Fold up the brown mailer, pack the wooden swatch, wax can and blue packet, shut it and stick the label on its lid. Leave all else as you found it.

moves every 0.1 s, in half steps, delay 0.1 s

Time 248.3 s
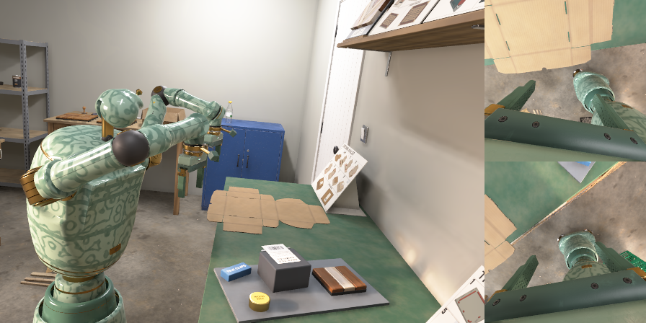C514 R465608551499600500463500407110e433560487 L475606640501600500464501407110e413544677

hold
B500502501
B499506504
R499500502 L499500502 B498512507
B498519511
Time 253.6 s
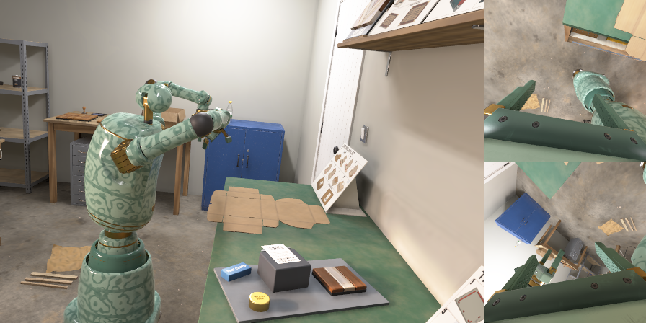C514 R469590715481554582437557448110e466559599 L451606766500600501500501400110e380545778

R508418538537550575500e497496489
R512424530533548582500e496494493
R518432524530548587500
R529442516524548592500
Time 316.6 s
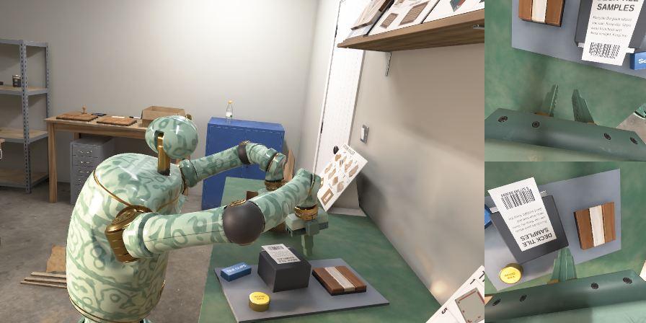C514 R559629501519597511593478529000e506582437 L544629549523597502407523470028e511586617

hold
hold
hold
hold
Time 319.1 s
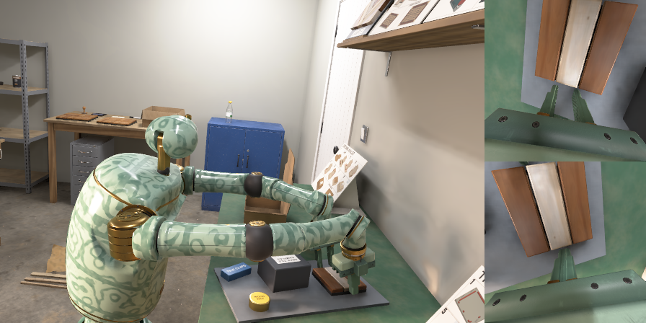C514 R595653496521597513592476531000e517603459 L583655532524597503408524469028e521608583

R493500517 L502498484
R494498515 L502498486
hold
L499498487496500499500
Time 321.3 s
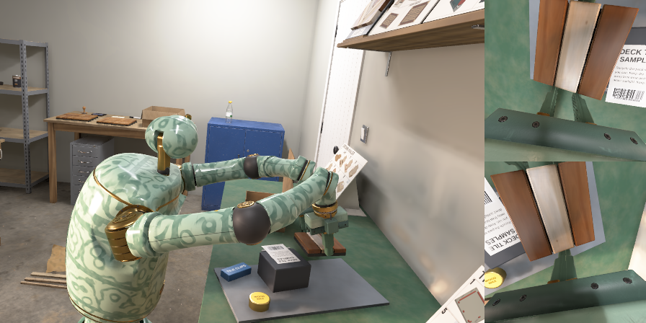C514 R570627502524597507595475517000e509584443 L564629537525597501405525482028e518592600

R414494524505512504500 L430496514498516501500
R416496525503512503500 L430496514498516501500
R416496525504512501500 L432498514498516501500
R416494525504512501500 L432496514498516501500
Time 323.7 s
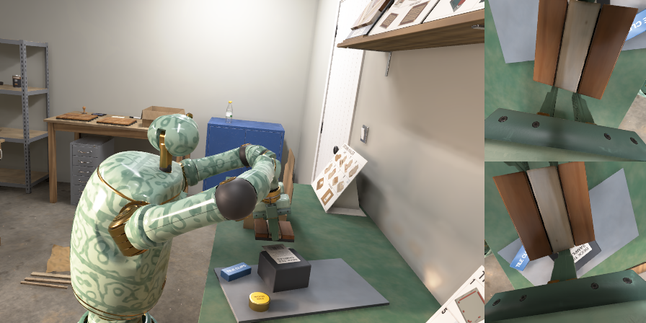C514 R536626517524597504597476498000e502572447 L537629552524597496403524501028e513589625

B500509500
L494496492 B500508499
B500507499
B500505500
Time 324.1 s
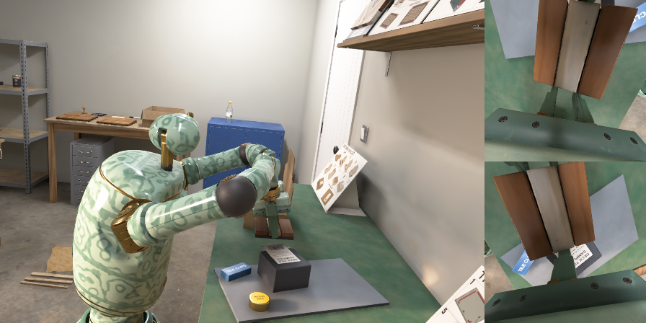C514 R536626521524597503597476498000e502572450 L537629556524597495403524501028e513589629

B500504501
hold
hold
B500501500
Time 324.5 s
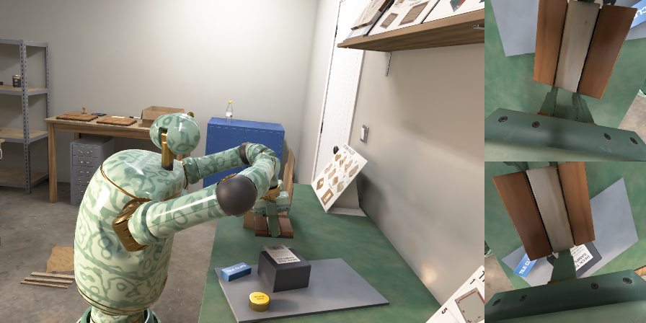C514 R536626523524597503597476498000e502572452 L537629558524597496403524501028e513589630

B500503499
B500505499
B500506500
B500507500
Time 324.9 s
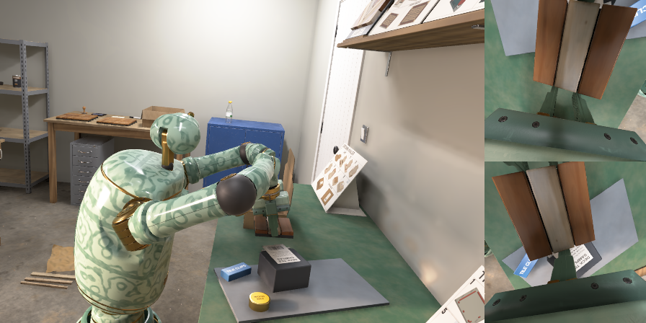C514 R536626524524597503597476498000e502572453 L537629559524597496403524501028e513589631

B500508500
B500509500
B500510500
B500510500
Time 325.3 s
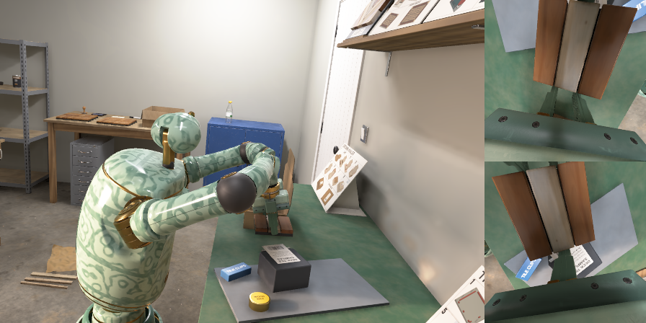C514 R536626527524597503597476498000e502572457 L537629563524597496403524501028e513589635

B500510500
B500510500
B500510500
B500509500
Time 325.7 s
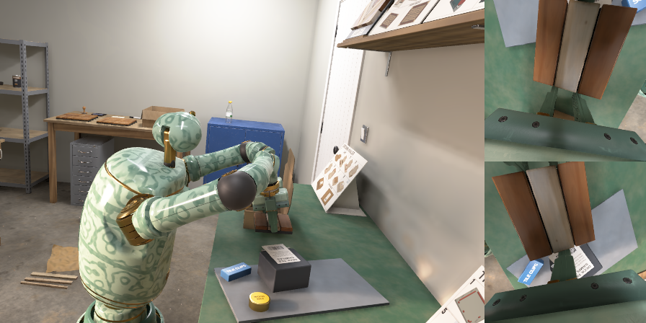C514 R536626532524597503597476498000e502572461 L537629567524597496403524501028e513589640

B500508500
B500507500
B500505500
B500504500
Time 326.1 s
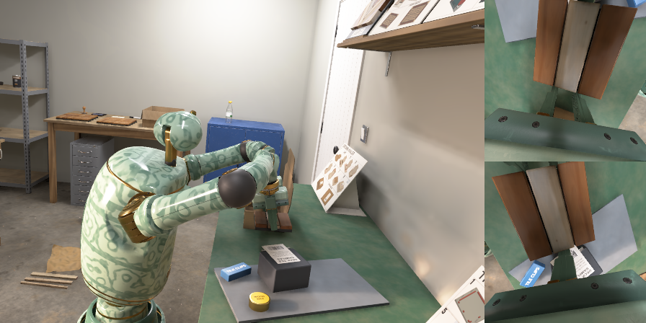C514 R536626535524597503597476498000e502572464 L537629570524597496403524501028e513589642

hold
hold
B500501500
B500503500
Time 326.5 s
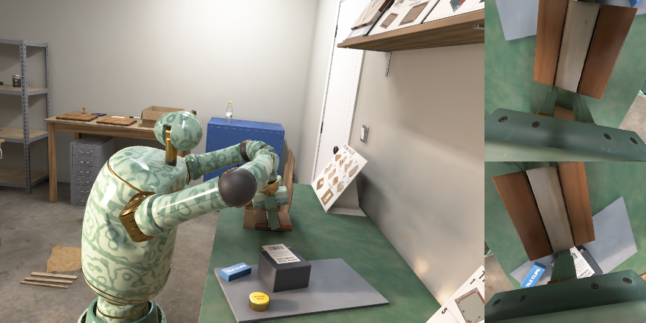C514 R536626536524597503597476498000e502572465 L537629571524597496403524501028e513589643

B500505500
B500506500
B500507500
B500508500
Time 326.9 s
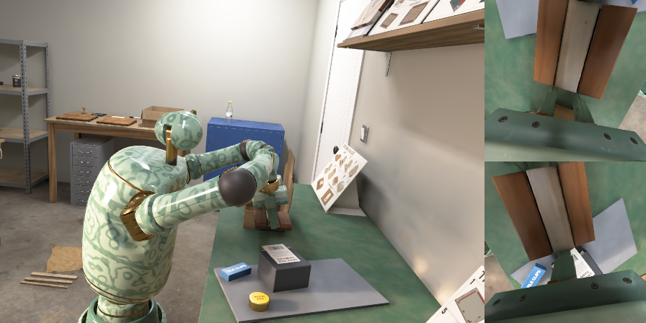C514 R536626538524597503597476498000e502572467 L537629573524597496403524501028e514589646

B500509500
B500510500
B500511500
B500511500
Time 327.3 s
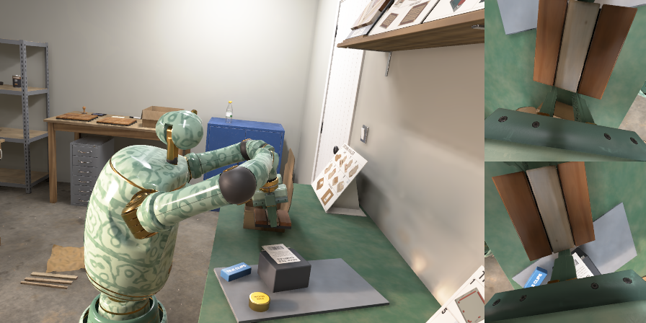C514 R536626542524597503597476498000e503572472 L537629577524597496403524501028e514589650

B500510500
B500509500
B500509499
B500508499
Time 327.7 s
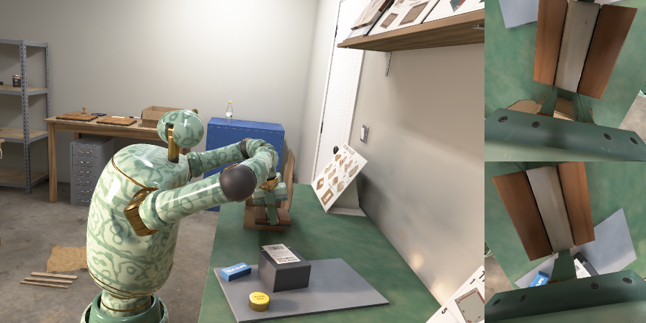C514 R537626546524597503597476498000e503572476 L537629581524597496403524501028e514589654

B500507500
B500505501
B500503500
B500502500
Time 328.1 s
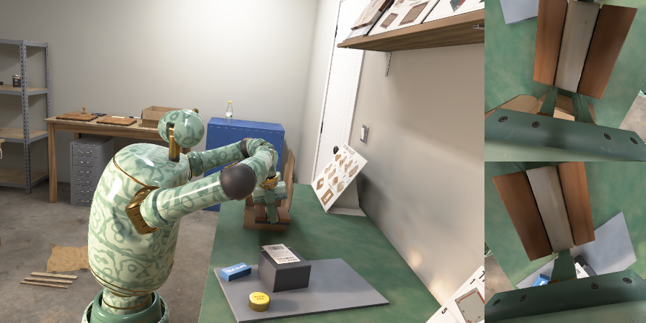C514 R537626549524597503597476498000e503572478 L537629584524597496403524501028e514589656

hold
B500501500
B500503500
B500505500
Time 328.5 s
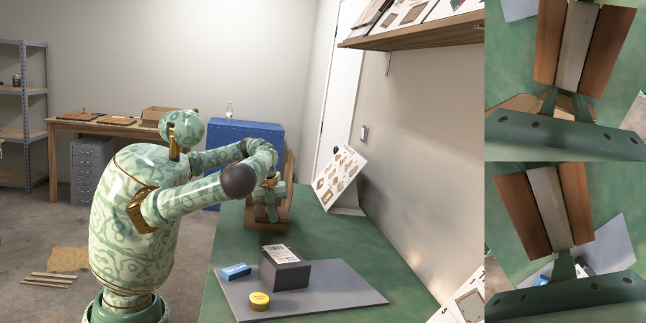C514 R537626549524597503597476498000e503572479 L538629585524597496403524501028e514589657

B500506500
B500507500
B499509500
B499510500
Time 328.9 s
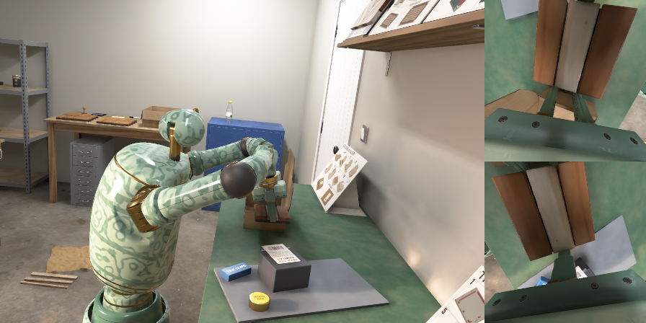C514 R537626552524597503597476498000e503572482 L538629587524597496403524501028e514589660

B500510500
B501510500
B500510499
B500510499
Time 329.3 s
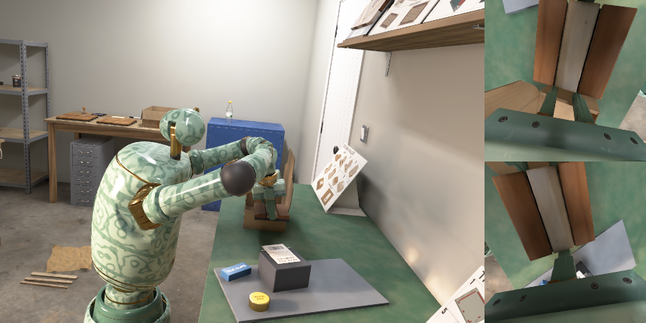C514 R537626556524597503597476498000e503572486 L538629592524597496403524501028e514589664

B500510500
B500509500
B500508500
B500506500
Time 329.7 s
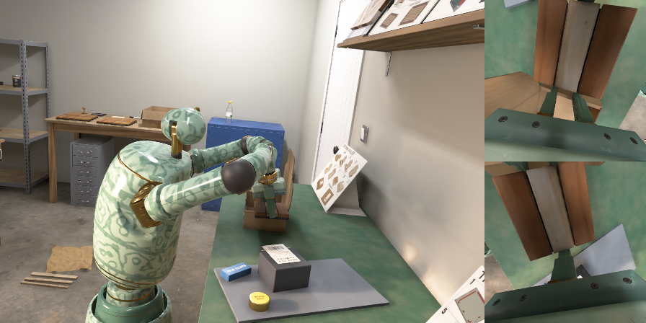C514 R537626560524597503597476498000e503572490 L538629596524597495403524501028e514589668

B500505500
hold
B500502500
hold
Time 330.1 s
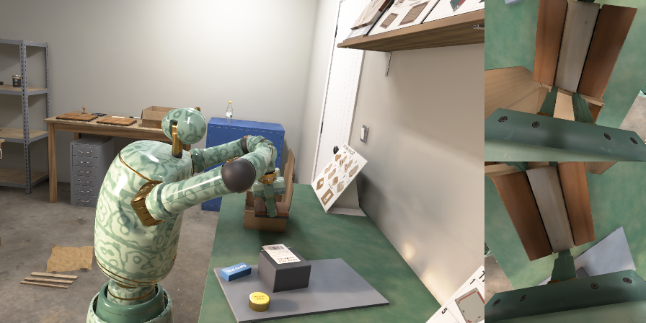C514 R537626562524597503597476498000e503572491 L538629598524597495403524501028e514589670

B500502500
B500503500
B500505500
B500506500
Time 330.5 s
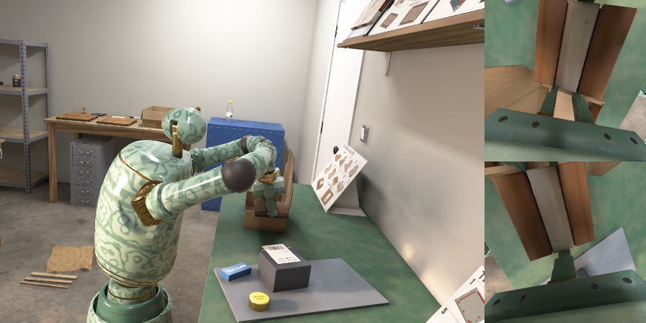C514 R537626563524597503597476498000e503572493 L538629598524597496403524501028e514589671

B500508500
B500509500
B500510500
B500510500
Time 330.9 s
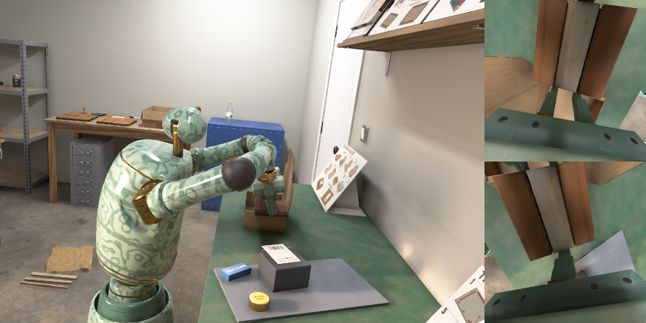C514 R537626567524597503597476498000e503572497 L538629602524597496403524501028e514589675

B500510500
B500510500
B500510500
B500509500
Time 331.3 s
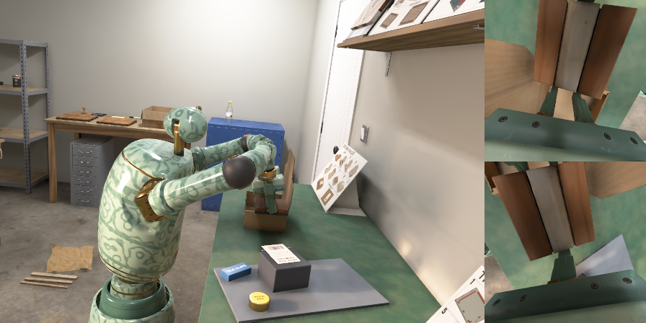C514 R537626571524597503597476498000e503572501 L538629606524597496403524501028e515589679

B500508500
B500508500
B500507500
B500505500
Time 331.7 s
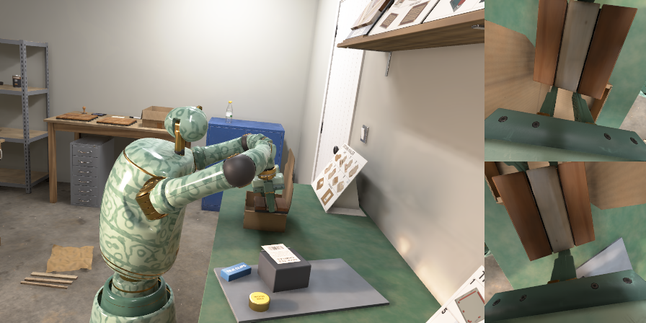C514 R537626575524597503597476498000e503572504 L538629610524597496403524501028e515589682

hold
B500501500
hold
B500502500
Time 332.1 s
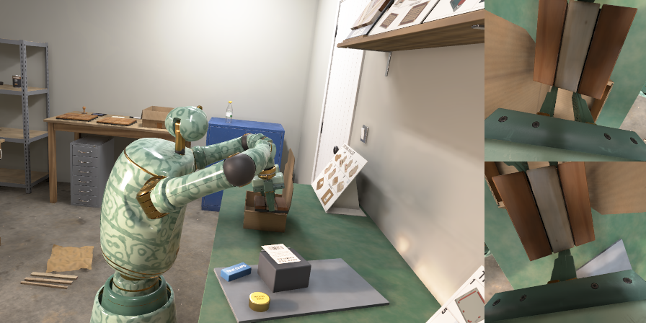C514 R537626575524597503597476498000e503572505 L538629611524597496403524501028e515589683

B500504500
B500506499
B500507500
B500508500
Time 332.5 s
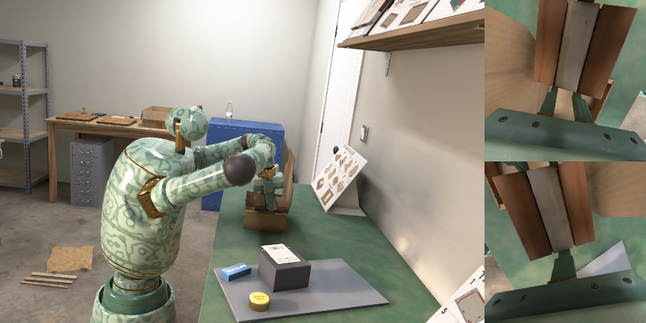C514 R537626577524597503597476498000e503572507 L538629613524597495403524501028e515589685

B500509500
B500509500
B500510500
B500510500
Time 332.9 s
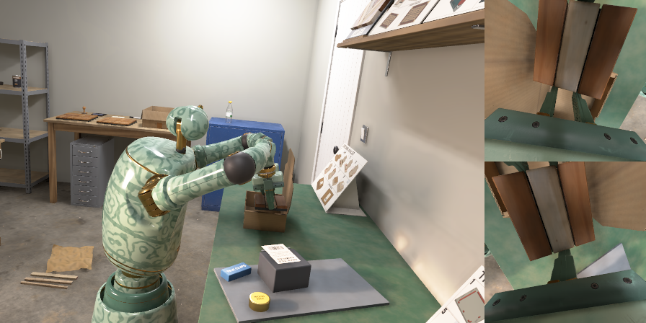C514 R537626581524597503597476498000e503572511 L538629617524597495403524501028e515589689

B500510500
B500510500
B500509499
B500508500
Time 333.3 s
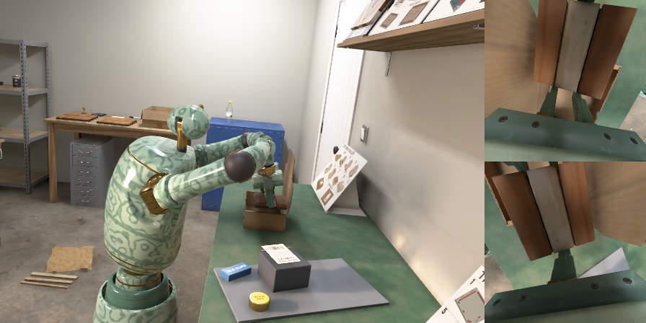C514 R538626585524597503597476498000e503572515 L539629621524597495403524501028e515589693

B500507500
B500506500
B500505500
hold
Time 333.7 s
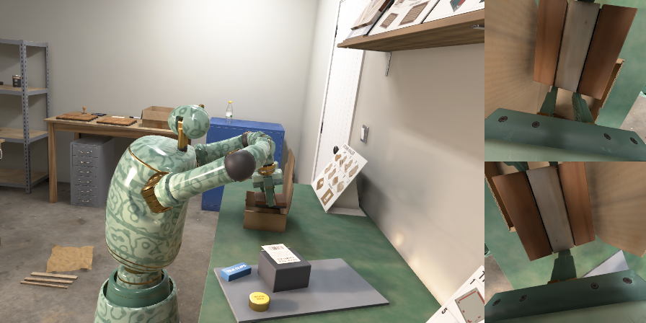C514 R538626588524597503597476498000e503572518 L539629624524597495403524501028e515589696

hold
B500501500
B500503500
B500504500
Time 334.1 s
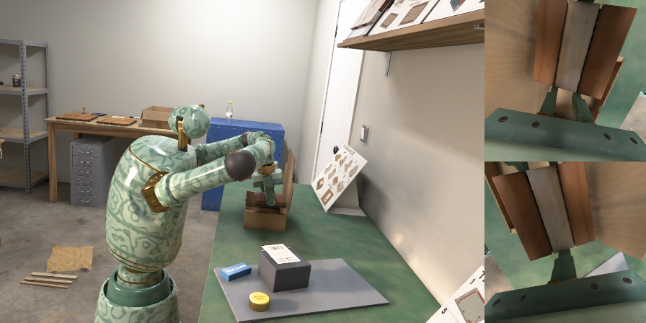C514 R538626589524597503597476498000e503572519 L539629624524597496403524501028e515589697

B500506500
B500507500
B500508500
B500509500
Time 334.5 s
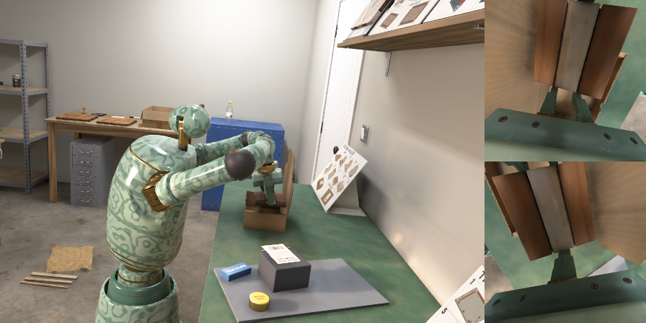C514 R538626592524597503597476498000e504572521 L539629627524597495403524501028e515589700

B500510500
B500510500
B500510500
B500510499
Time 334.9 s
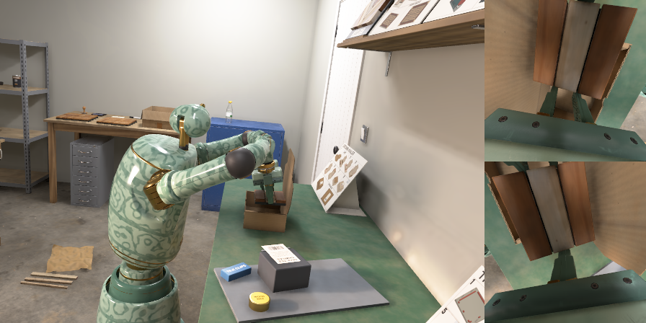C514 R538626596524597503597476498000e504572526 L539629631524597495403524501028e515589704

B500510499
B500509500
B500508500
B500507500
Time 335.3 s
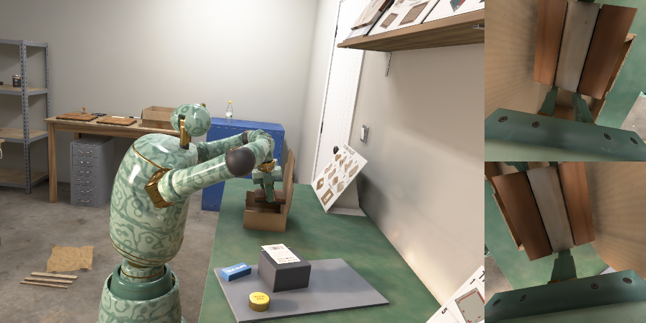C514 R538626600524597503597476498000e504572529 L539629635524597495403524501028e516589708

B499505500
B499504500
hold
hold
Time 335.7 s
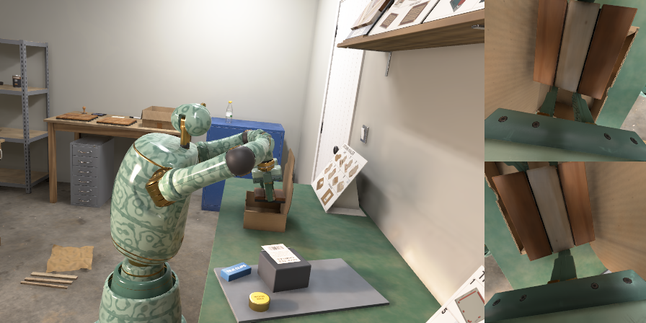C514 R538626602524597503597476498000e503572531 L539629637524597495403525501028e516589709

B501501500
B501503500
B500505500
B499507500
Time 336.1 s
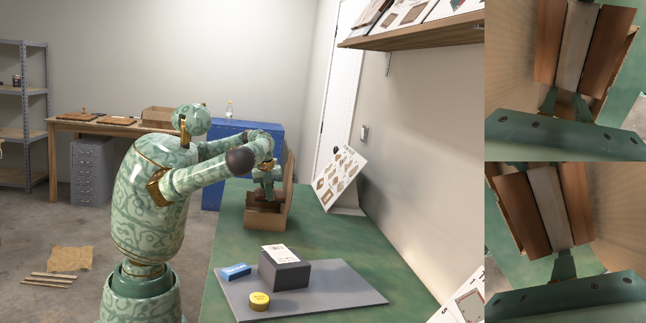C514 R538626603524597503597476498000e504572532 L539629638524597495403524501028e516589711

B500508500
B500509500
B500509500
B500510500
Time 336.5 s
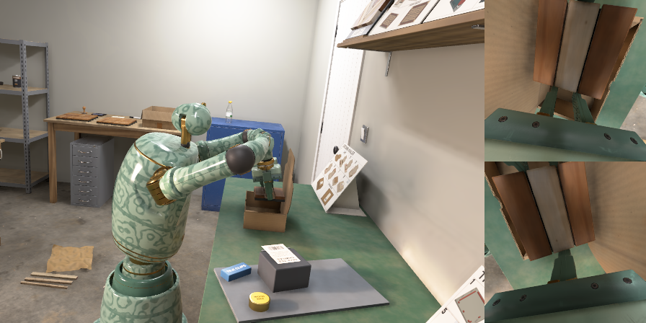C514 R538626606524597503597476498000e504572536 L539629641524597495403524501028e516589714

B500510500
B500510500
B500509500
B500509500
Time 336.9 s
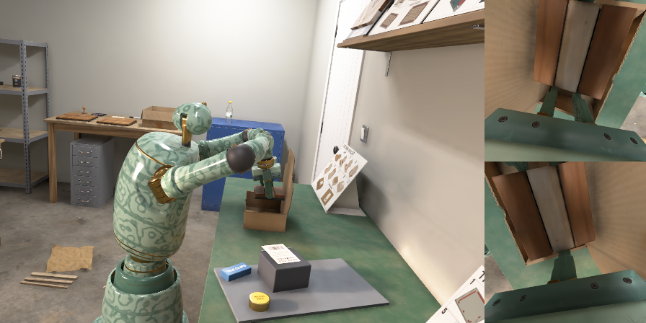C514 R538626610524597503597476498000e504572540 L539629646524597495403524501028e516589718

B500508500
B500506500
B500504500
hold
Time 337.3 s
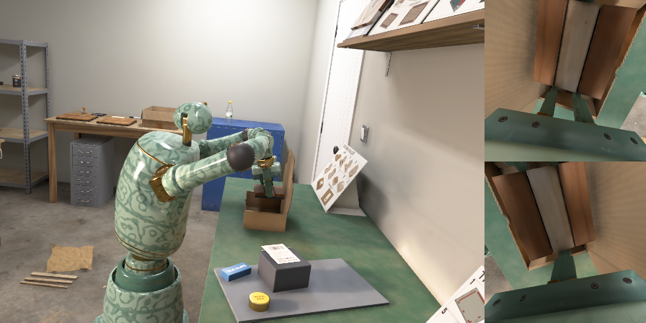C514 R538626614524597503597476498000e504572543 L539629649524597495403524501028e516589721

hold
hold
R499506510 L495506496
R499528520 L496528501
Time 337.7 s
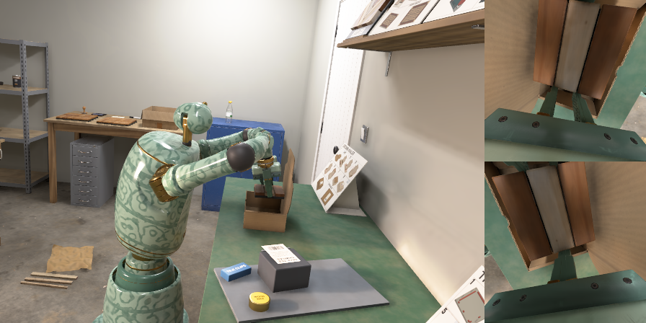C514 R538627614524597503597476498000e504573543 L539629649524597495403525501028e516589721

R497546526 L495548505498504501500
R495554526 L495556503
R494556521504500499500 L492556498
R496556515 L491556493
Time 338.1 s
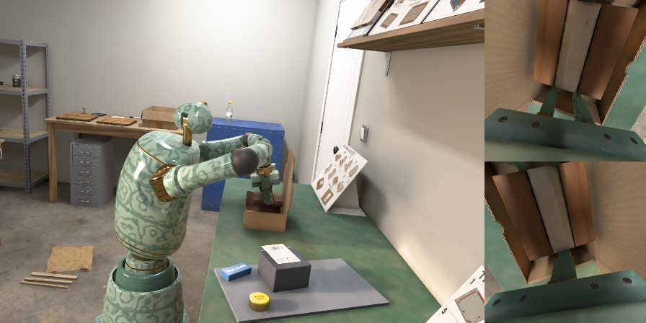C514 R538638616524597502597476497000e508578545 L539641652524597496403524502028e517597724

R498558514 L493556490
R498558514 L495556488
R496550513 L495550488
R496532515 L493534488
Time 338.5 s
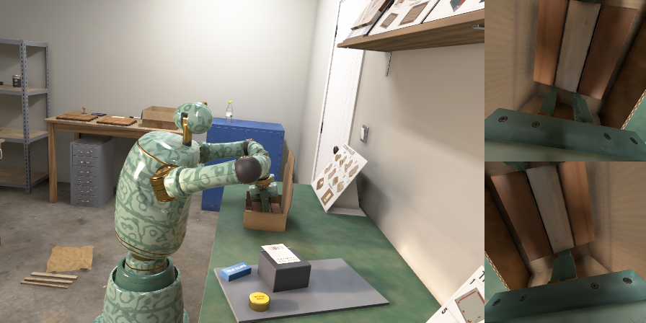C514 R538651616524597502597476497000e511585546 L539653652524597497403524502028e518605725

R496518513 L493518488
R498512514 L493512488
R498510514 L494510486
R498504514 L496506486
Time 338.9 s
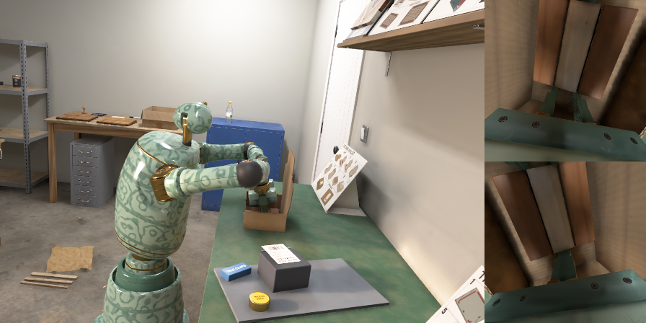C514 R538655617524597502597476497000e512587546 L539657652524597497403524502028e518608725

hold
hold
hold
R498496501 L496496501
R498486491 L495486511
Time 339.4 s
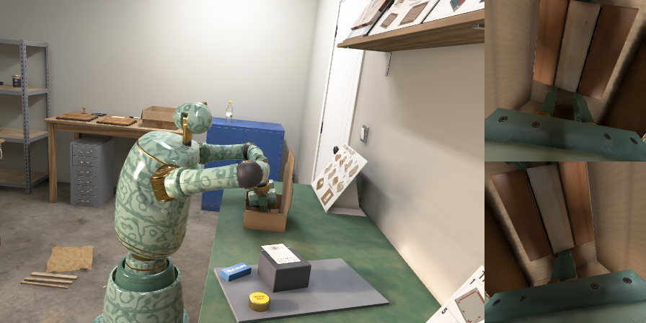C514 R538655616524597502597476497000e512587546 L539657652524597497403524502028e518608725

R500444485 L498446514
R499400487 L499402512
R498380491 L499380510
R498386485500504500500 L498386514
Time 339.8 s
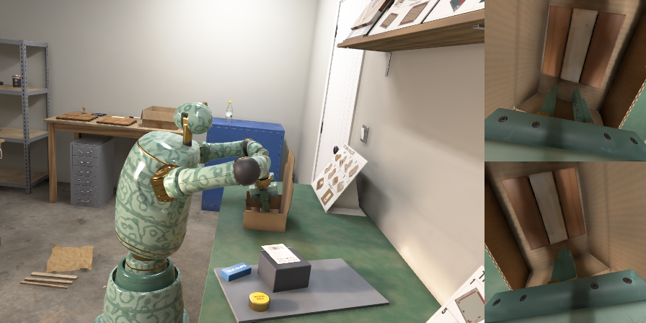C514 R538641614524597505597476497000e507578542 L539643654524597494403524503028e515597728

R497422443504526501500 L502422544502500501500
R492460396508550502540 L505460580503500503500
R490480371508562502540 L506478597505500504500e458510569
R489484368507564504540 L505480601505500504500
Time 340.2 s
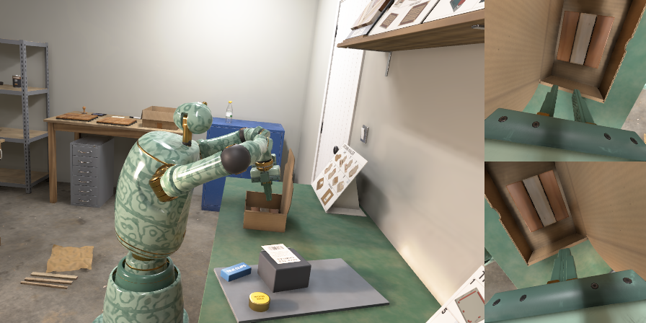C514 R537626599524597503594477473027e495572528 L539628666523597495403523503028e507592738

R487490368507566504540 L503482601505500504500
R487496368505566504536 L503482594
R487502366505566504500e431534429 L502490559504500501500
R487506366505566504500e437548435 L502496523
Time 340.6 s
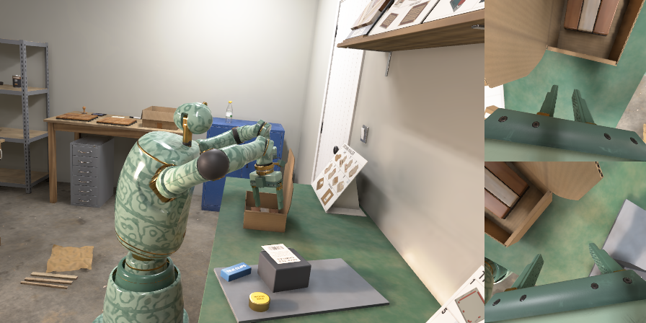C514 R534624571522598498571482432088e479577512 L540625686521598497402521504028e498593749

R487510366505566504500e441556442
R487510366506566502500e441556450
R486510370506564502500e447556460
R486510370505564504500e447550467 L498500499
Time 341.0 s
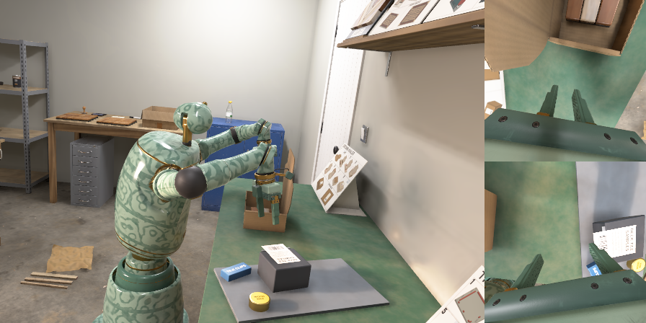C514 R532626543518598495532489406088e466589501 L540624687521598498402521504028e498593749

R487514368505566504500e457546476
R487516368505566504500e462542481
R486520370505566504500
R486524370505566504500
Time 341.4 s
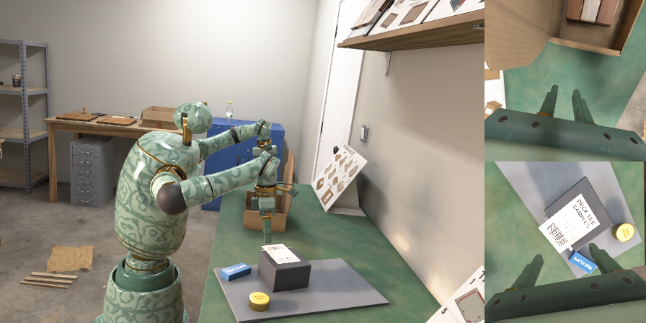C514 R530629516512599494486496401088e458598497 L540625687521598498402521504028e498593749

R486528372505566504500
R485532373505564504500
R485536373503564503500
R487536382503560503500
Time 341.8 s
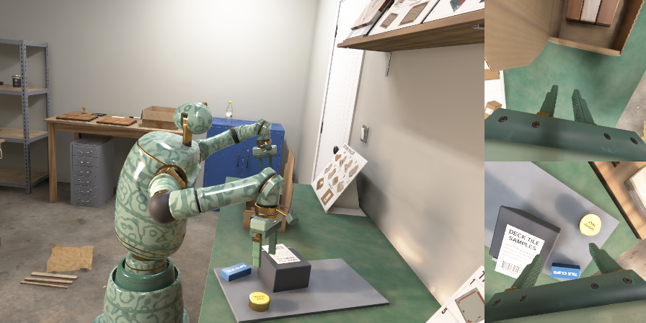C514 R527635489507600496442501418088e455602496 L540625687521598498402521504028e498593749

R490522425502540501500
R495508472
hold
hold
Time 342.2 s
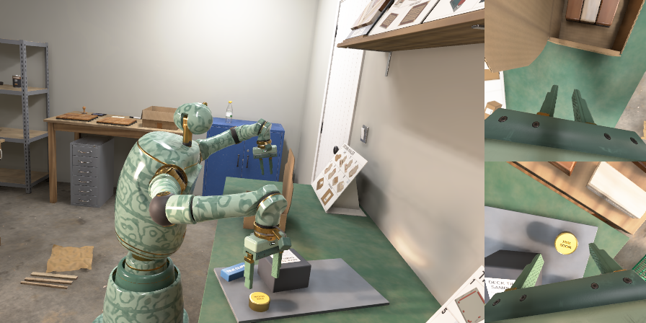C514 R526639476505600497425502434088e456602496 L540625687521598498402521504028e498593749

R498524499487500494500
R496546501478502488500
R496556499482500489500
R499554498
